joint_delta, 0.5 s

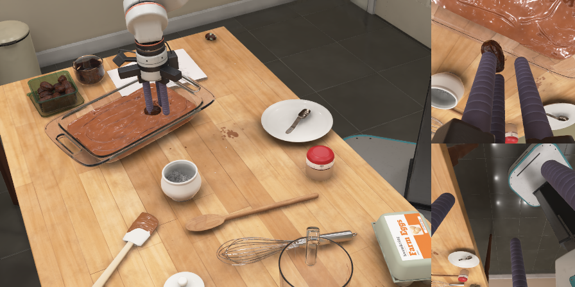R joints 124 21 77 113 92 94 -123, 433 41 252, 0 0 -100, 0 -100 0, 116. L joints 130 35 -33 63 26 -69 -21, 544 737 112, 0 0 -100, 17 -99 0, 28. Torso joints 786. Camera -8 1716 892, 30 -72 -63, -94 -35 -5

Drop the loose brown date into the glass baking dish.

L403491568401525466557498
